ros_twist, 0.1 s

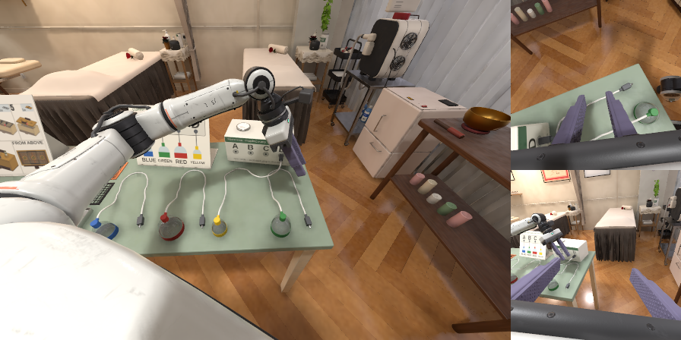R 343 -374 1155, 70 66 -28, 62 -75 -23, 128. L 532 75 935, 13 -49 -86, -97 -24 0, 37. Base. Head 26 45. Camera 143 36 1284, 64 31 -70, 44 -90 0

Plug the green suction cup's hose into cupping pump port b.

right_twist: {linear: {x: 0.000, y: 0.000, z: 0.000}, angular: {x: 0.00, y: 0.00, z: 0.00}}
right_gripper: {position: 0.128}
left_twist: {linear: {x: -0.064, y: -0.067, z: -0.013}, angular: {x: -0.13, y: -0.03, z: -1.23}}
left_gripper: {position: 0.037}
cmd_vel: {linear: {x: 0.000, y: 0.000}, angular: {z: 0.00}}
head: {pan: 0.00, tilt: 0.00}
